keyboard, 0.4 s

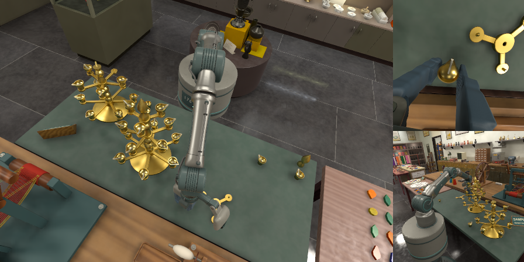R 45 837 249, 2 100 -2, 82 -3 -57, 36. Base. Camera 878, 7 81 59, 100 -9 0

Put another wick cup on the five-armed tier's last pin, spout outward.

> d19 r70 w69 q6 x3
